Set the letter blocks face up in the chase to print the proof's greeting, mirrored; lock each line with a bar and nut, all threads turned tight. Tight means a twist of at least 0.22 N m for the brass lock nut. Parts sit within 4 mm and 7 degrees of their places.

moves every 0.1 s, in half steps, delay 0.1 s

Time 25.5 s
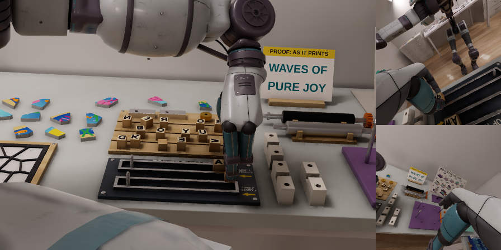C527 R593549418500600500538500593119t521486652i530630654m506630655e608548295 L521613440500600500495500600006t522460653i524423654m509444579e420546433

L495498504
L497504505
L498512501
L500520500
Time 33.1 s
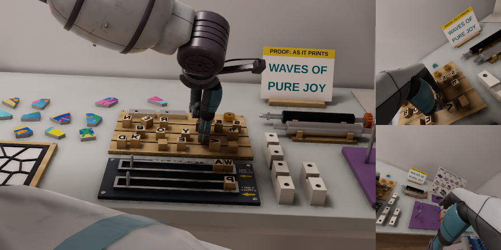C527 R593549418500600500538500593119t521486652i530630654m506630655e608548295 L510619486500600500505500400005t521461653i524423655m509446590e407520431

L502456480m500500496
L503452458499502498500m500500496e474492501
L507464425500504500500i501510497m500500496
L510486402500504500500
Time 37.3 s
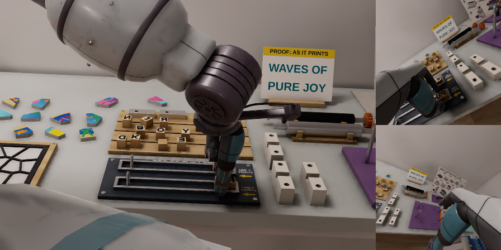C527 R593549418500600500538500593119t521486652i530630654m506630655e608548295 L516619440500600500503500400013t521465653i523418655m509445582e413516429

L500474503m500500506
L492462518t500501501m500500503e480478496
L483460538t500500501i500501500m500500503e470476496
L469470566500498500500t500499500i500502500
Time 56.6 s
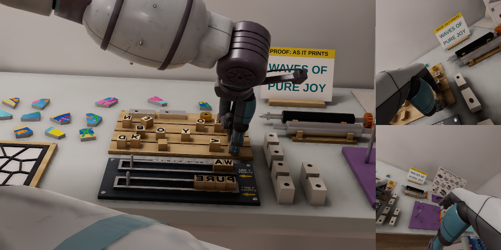C527 R593549418500600500538500593119t521486652i530630654m506630655e608548295 L525620477500600500510500401006t522462653i524424654m508446590e418530431

L500482500m500500496
L496466493501500502500m500500496
L489452481m500500496
L474454457e470460496
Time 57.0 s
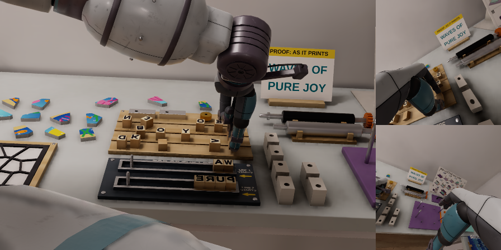C527 R593549418500600500538500593119t521486652i530630654m506630655e608548295 L524617477500600500510500401006t521461653i524424655m508446585e418528431

L456472433498502501500m500500496e453458498
L444492413e445466500
L441500406498502501500e446476502
L443504409498502501500m500499498e450480500
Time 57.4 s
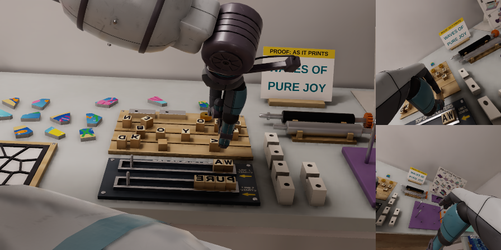C527 R593549418500600500538500593119t521486652i530630654m506630655e608548295 L517611464500600501509501400006t521461653i524424655m509445580e409521431

L448504418498504501500e459480498
L454508428
L463510445
L473514460
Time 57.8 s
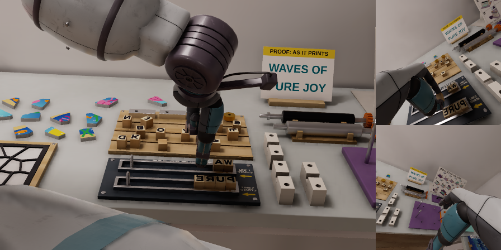C527 R593549418500600500538500593119t521486652i530630654m506630655e608548295 L506611447500600501507501400007t521461653i524424655m509444578e400517431

L484512475
L491506487
hold
L499500498
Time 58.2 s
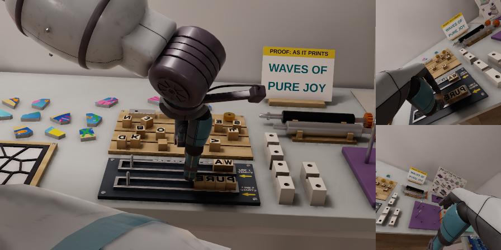C527 R593549418500600500538500593119t521486652i530630654m506630655e608548295 L502613441500600500507500400007t521461653i524424655m509444578e398518431

hold
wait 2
L499508498500502500500
L496514498499502498500e496502501
L497520500
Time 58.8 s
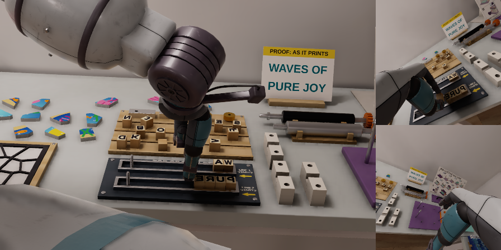C527 R593549418500600500538500593119t521486652i530630654m506630655e608548295 L502613441500600500507500400007t521461653i524424655m509444578e398518431

L498520501
L502522499
L503518500
L506512500
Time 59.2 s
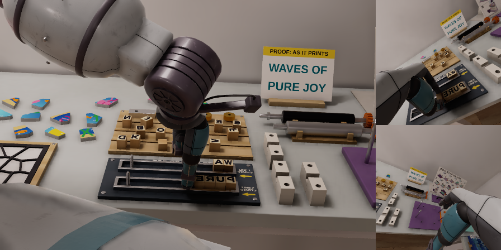C527 R593549418500600500538500593119t521486652i530630654m506630655e608548295 L502618441500600499506499400007t521461653i524424655m509444578e398520432

L503508500
L503504500t502490497
hold
hold
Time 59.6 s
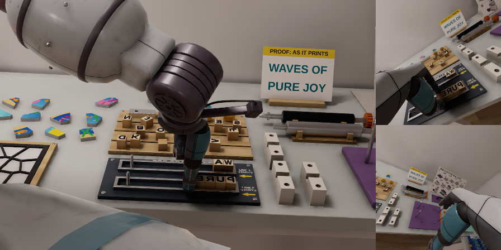C527 R593549418500600500538500593119t521486652i530630654m506630655e608548295 L502619441500600500506500400006t522461653i524424655m509444578e399521432

hold
L500502500
L500500500
hold
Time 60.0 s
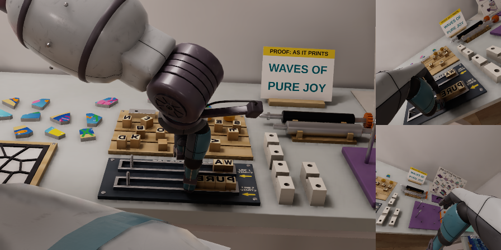C527 R593549418500600500538500593119t521486652i530630654m506630655e608548295 L502619441500600500506500400006t522461652i524424655m509444578e399521432

hold
Lt501492499i500508498
Lt500497499i500503499
Lt500501500i501500500
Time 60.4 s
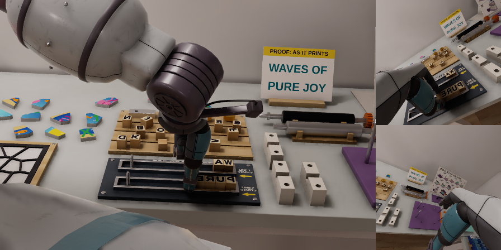C527 R593549418500600500538500593119t521486652i530630654m506630655e608548295 L502619441500600500506500400007t522461653i524424655m509444578e399521432

L500500500i500499500
Li500499500
Lt500501500i500499500
Lt500503500i500497500
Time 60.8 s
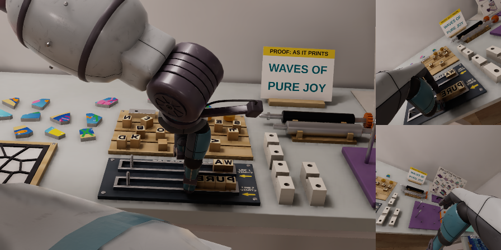C527 R593549418500600500538500593119t521486652i530630654m506630655e608548295 L502619441500600499506499400009t522463653i524422655m509444578e399521432

Lt501504500i500496500
Lt501502500
Lt500501500i499497500m500501505
L500498500m500501507
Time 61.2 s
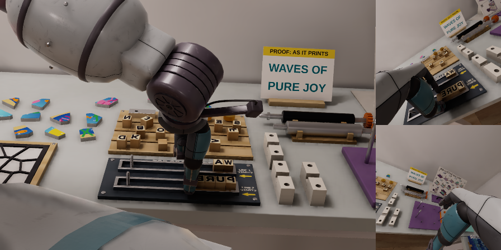C527 R593549418500600500538500593119t521486652i530630654m506630655e608548295 L502619441500600499506499400014t522466653i524418655m509444578e399521432

L500486500m500499509
L498470504503502500500t499501500m500499506e492478494
L491458526503506500500m500499504e474476494
L479458552500514500500t499499501i500502500m500501505e446482496
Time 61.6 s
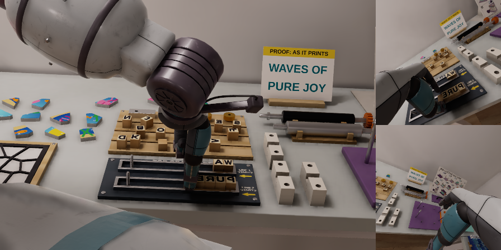C527 R593549418500600500538500593119t521486652i530630654m506630655e608548295 L502617441500600500506500400015t522467653i523417655m509445587e398519432

L467472584500526500500t500498500i500503499e418496499
L457490603500538500500t501494499i501507499m500501500e403512501
L453500611500546500500t500499500i499500500m500500501e399520499
L454500613499548498500i500498500e402524497
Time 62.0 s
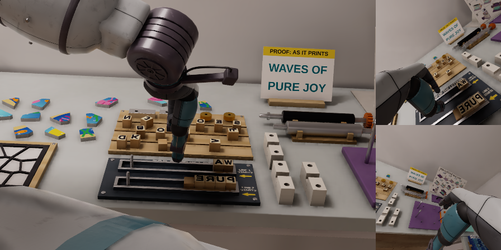C527 R593549418500600500538500593119t521486652i530630654m506630655e608548295 L498611453500600501493501400013t522466653i523419654m509446592e384518431

L454500613499546498500e412530496
L453500611502546499500i500499500e427526494
L456500606502544499500
L460502598500538497500
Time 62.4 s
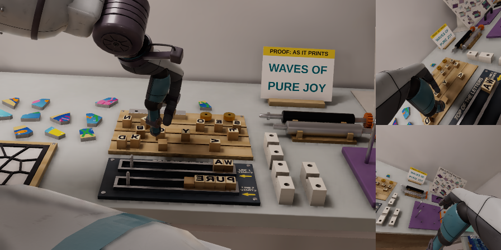C527 R593549418500600500538500593119t521486652i530630654m506630655e608548295 L488610475499600500461499408012t522465653i523419654m509446593e368522430

L468510583500526497500
L475514563500516497500
L484514543e496510501
L490510525e501504502
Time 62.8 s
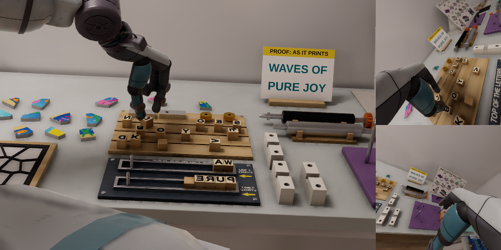C527 R593549418500600500538500593119t521486652i530630654m506630655e608548295 L480612495500600500440500420013t522465653i523418654m509446593e362528430

L496506511
hold
hold
hold
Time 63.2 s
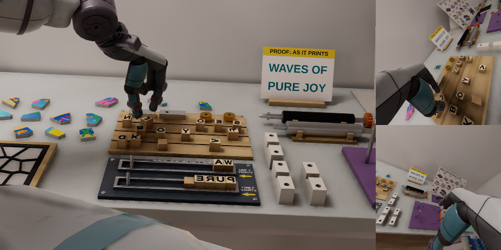C527 R593549418500600500538500593119t521486652i530630654m506630655e608548295 L479613499500600500439500421013t522465653i523418654m509446593e362529431

hold
L503508503
L504516507501498502500
L504522507
L502522506
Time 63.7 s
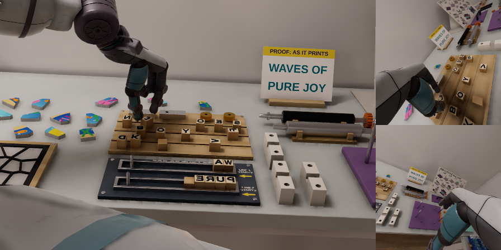C527 R593549418500600500538500593119t521486652i530630654m506630655e608548295 L479616500500600500440500420013t522465653i523418654m509446593e362530431

L500518503
L500514500t500498500
L500508500t500495500i500503500
L500506500t500495500
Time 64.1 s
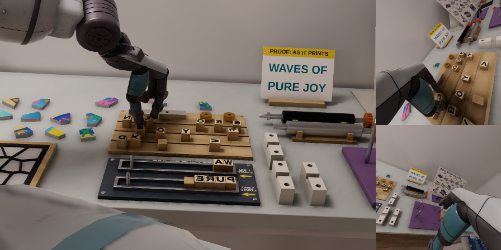C527 R593549418500600500538500593119t521486652i530630654m506630655e608548295 L479619500500600501440500420011t522464653i523418654m509446593e363531432

Lt500495500i500504500
Lt499500500i500501500
Lt500497499i500503499m500500499
Lt501492497i501507498m500500496
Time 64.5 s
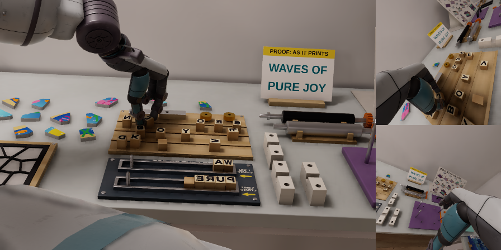C527 R593549418500600500538500593119t521486652i530630654m506630655e608548295 L479619500500600501440500420007t521461654i523421655m509446593e363532432

L500498500t501488496i501510497
L500486500m500500496
L500472497499502498500i502510497m500500496
L502452487499508498500t501491498m500500496e492478494
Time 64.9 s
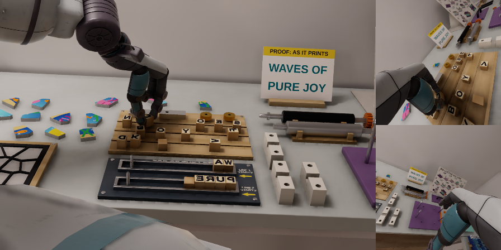C527 R593549418500600500538500593119t521486652i530630654m506630655e608548295 L479618500500600501440500420005t521459652i523421654m509445588e363532432

L506444474500518500500m500500496e488476492
L513454457500540500500m500500496e481490493
L517478443498562501500e477520498
L517494443498574501500i501509498m500500496e477550504
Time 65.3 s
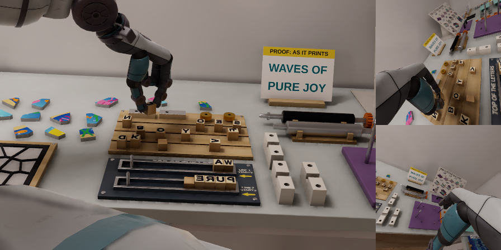C527 R593549418500600500538500593119t521486652i530630654m506630655e608548295 L481608494500600500425500434005t521459653i524422654m509445583e360528430

L517500446499576498500e482584510
L517502446499578498500e496600514
L517502440497584500500m500499499
L519500436497590500500
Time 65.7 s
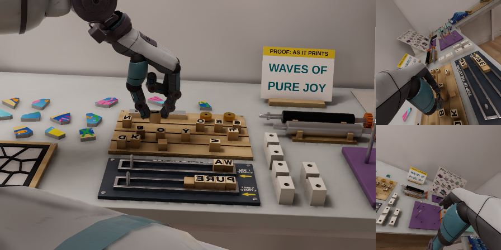C527 R593549418500600500538500593119t521486652i530630654m506630655e608549295 L485608482500600501402500482005t521459653i524422654m509445579e357542431

L521502432497592500500e550548515
L522504431498594501500e564534516
L522502431498596501500e577526516
L522502431498596501500e591522517
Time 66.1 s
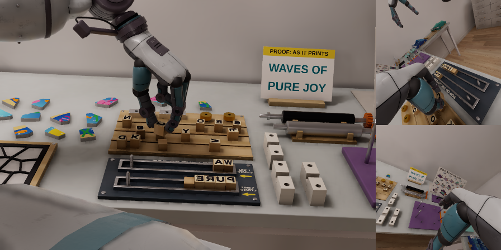C527 R593549418500600500538500593119t521486652i530630654m506630655e608548295 L489608468501600501410500545005t521459653i524422654m509444579e365552434

L522500431498596501500e595512513
L523504428498596504500e597508509
L524506429498592504500e600500506
L524510432498584504500e588490501
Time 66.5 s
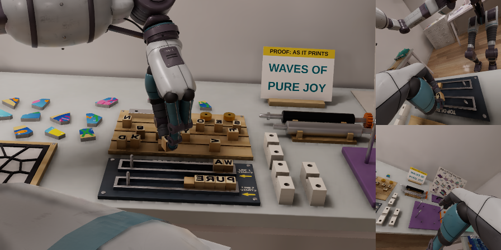C527 R593549418500600500538500593119t521486652i530630654m506630655e608548295 L493608456502600501450500587005t521459653i524422654m509444579e382555437

L519514439500560503500e564492501
L514522449500534503500e540502500
L508520467500514503500
L507514481t502490497i501510497
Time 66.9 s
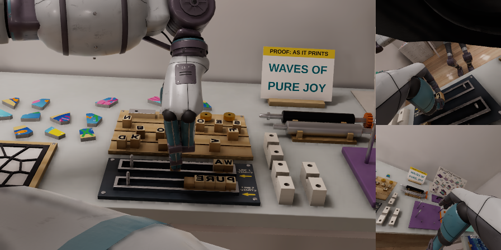C527 R594549418500600500538500593119t521486652i530630654m506630655e608548295 L497610444501600500492500600005t521459653i524422654m509444579e395554437

L502508490
hold
hold
L500500500
hold
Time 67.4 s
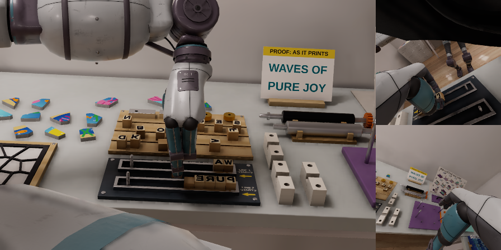C527 R593549418500600500538500593119t521486652i530630654m506630655e608548295 L498612441500600500493500600005t522459653i523422654m509444579e396555437

hold
L500502500
L502508499
L502516499
L502520499
L501522502
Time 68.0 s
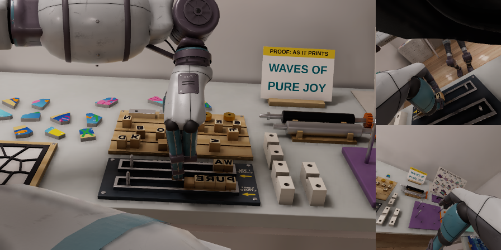C527 R593549418500600500538500593119t521486652i530630654m506630655e608548295 L498614441500600500493500600005t522459653i523422654m509444579e396556437

L503520500
L503516500
L504510499
L503508500
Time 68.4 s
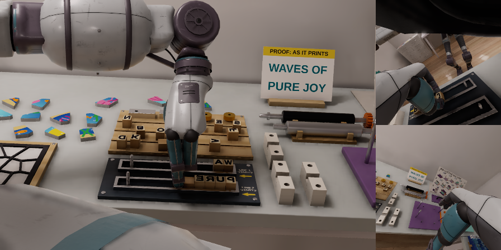C527 R593549418500600500538500593119t521486652i530630654m506630655e608548295 L498618441500600500493500600005t522459653i523422654m509444579e396559437

L503504500
L503502500
hold
hold
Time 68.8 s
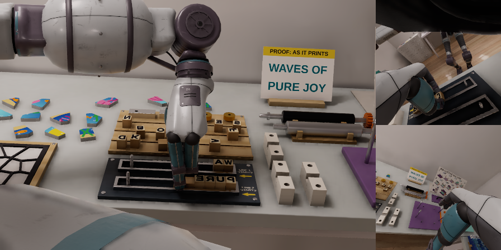C527 R593549418500600500538500593119t521486652i530630654m506630655e608548295 L499619441500600500493500600005t522459653i523422654m509444579e397559437

hold
Lt501495499i501505499
Lt499500500i500501500
Lt500501500i500499500
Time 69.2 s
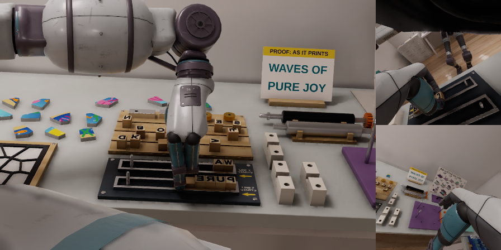C527 R593549418500600500538500593119t521486652i530630654m506630655e608548295 L499619441500600500493500600006t522459653i524421654m509444579e397559437

hold
Lt500501500i500499500
Li500499500
Lt500503500i499497500
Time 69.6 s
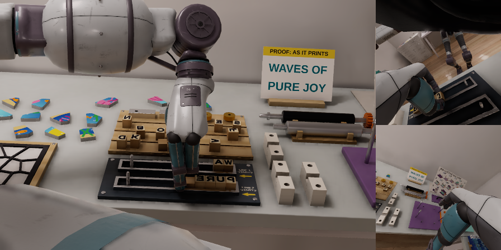C527 R593549418500600500538500593119t521486652i530630654m506630655e608548295 L499619441500600500493500600009t522461653i523420655m509444579e397559437

hold
Lt500504500m500501503
Lt500503500m500501508
L500492500t500503500m500502509e497490500
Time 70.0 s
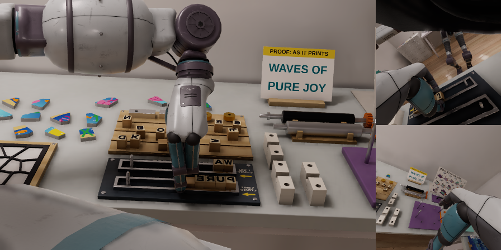C527 R593549418500600500538500593119t521486652i530630654m506630655e608548295 L499619441500600500493500600013t522465653i523417655m509445581e397559437

L500478500m500502506e497482500
L497462508500488500500m500501504e484478500
L493454522500468500500m500500503e467478502
L489456536500442500500t500498500i500502500m500498504e440480501
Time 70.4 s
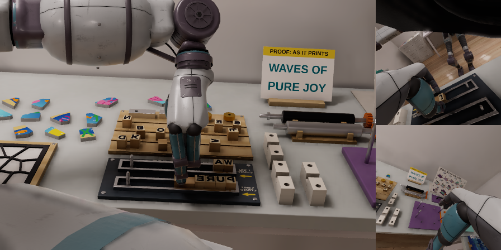C527 R594549418500600500538500593119t521486652i530630654m506630655e608548295 L499614442500600500488500599014t521467653i523417655m509447589e396556437

L485470544499418498500t500497500i500503500e415486499
L485486547499404498500t500499500i500501500e401488495
L485494550499400498500t500499500i500501500e400486491
L488496547500400497500t500495499i501505499m500500498e402480487
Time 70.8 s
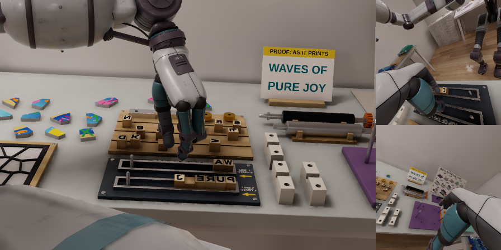C527 R593549418500600500538500593119t521486652i530630654m506630655e608548295 L496609451499600500436499577012t522465653i523419655m509445592e381553437

L488496547500400497500t500499500i500501500m499500500e406472483
L485500544500404497500t500501500i500499500e418462481
L487498543502412496500m500500502e440452483
L489500539503418497500e454450484
